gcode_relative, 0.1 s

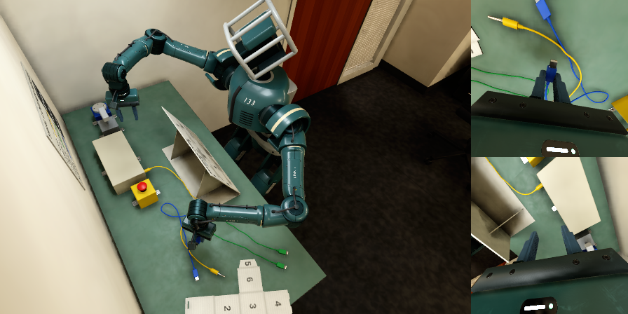R 514 -205 289, 1 1 -100, 94 -35 0, 46. L 489 303 81, 1 0 -100, 53 -85 1, 16. Base. Camera 657 679 1089, -39 -48 -79, -83 56 6

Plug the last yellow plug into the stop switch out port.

T2 G91 G1 X10.4 Y3.1 Z13.0 A-0.2 B0.2 C3.3 S0.0
